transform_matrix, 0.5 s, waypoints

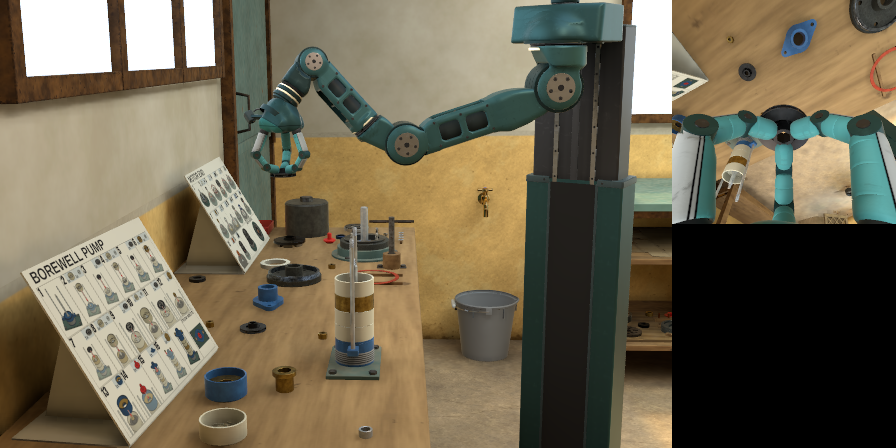R 455 -455 318, 0 0 -100, -86 51 0, 17, tips 0 -17 135, 14 8 135, -14 8 135. Base. Camera 1831 661 565, -80 -57 -20, -58 82 -2
matrix: -0.512 -0.859 0.000 0.455 -0.859 0.512 0.002 -0.455 -0.002 0.001 -1.000 0.318; gripper: 0.017; thumb: 0.000 -0.017 0.135; index: 0.014 0.008 0.135; middle: -0.014 0.008 0.135
base: 0.000 0.000 0.000

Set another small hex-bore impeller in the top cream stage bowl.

matrix: -0.511 -0.859 0.001 0.454 -0.859 0.511 0.000 -0.455 0.000 -0.001 -1.000 0.319; gripper: 0.002; thumb: 0.000 -0.013 0.132; index: 0.007 0.004 0.131; middle: -0.007 0.004 0.130
base: 0.000 0.000 0.275
